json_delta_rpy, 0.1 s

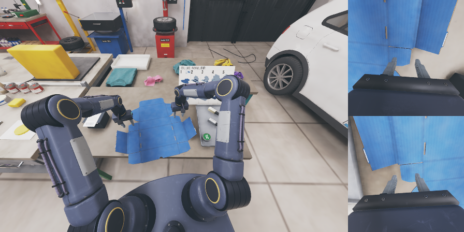R 565 -173 928, 0 6 -100, 0 100 6, 50. L 563 183 928, 0 -6 -100, 0 100 -6, 51. Base. Camera 49 -18 1587, 61 -14 -78, -23 -97 0

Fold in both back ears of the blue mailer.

{"right": {"position": {"x": 0.2, "y": 1.6, "z": -6.9}}, "left": {"position": {"x": -0.2, "y": -1.7, "z": -7.4}}}
